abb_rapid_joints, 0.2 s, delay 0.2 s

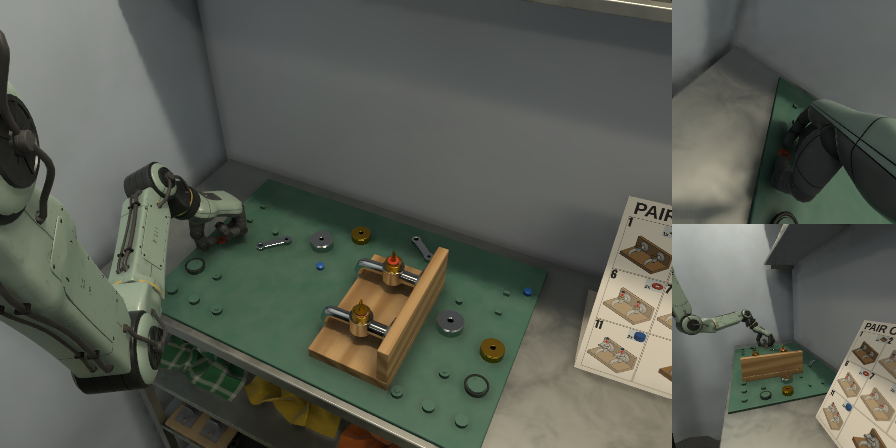R joints -45 10 88 -29 -74 52, 523 332 8, 1 0 -100, 100 -8 1, 10, tips 22 36 129, 23 77 130, 8 53 89, -13 48 80. Torso joints 755. Base. Camera 7 -443 841, 56 49 -66, 64 -77 -3
MoveAbsJ [-45.4,10.3,87.8,-28.9,-74.1,51.8], vmax, fine, tool0;
g_MoveTo 9.7;
Set_thumb [22.0,36.1,128.6];
Set_index [23.5,77.2,130.3];
Set_middle [8.3,52.8,89.4];
Set_ring [-13.4,48.1,79.7];
Set_torso [755.0];
Set_base [0.0,0.0,0.0];

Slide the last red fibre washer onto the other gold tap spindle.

MoveAbsJ [-45.4,10.3,87.7,-28.9,-74.0,51.9], vmax, fine, tool0;
g_MoveTo 4.0;
Set_thumb [22.0,40.2,128.5];
Set_index [23.5,73.1,130.1];
Set_middle [8.3,52.8,89.6];
Set_ring [-13.4,48.1,79.8];
Set_base [0.2,0.0,0.0];
